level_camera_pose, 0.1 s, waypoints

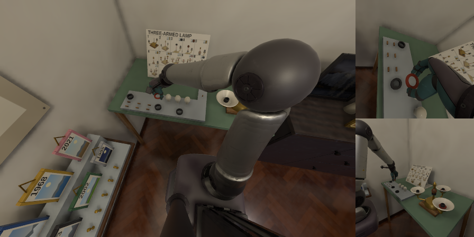R -114 523 456, 0 100 1, -70 -1 71, 40, tips 15 19 124, 24 73 125, 6 73 125, -10 42 56, -22 41 51. Base. Camera 1427, 0 87 50, 100 0 0
R472631364500600501430499571040t500500500i500500500m500500500r500500500l500500500 B500500500

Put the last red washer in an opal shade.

R494626363500600501435500576026t501508499i499496499m500496499r499500501
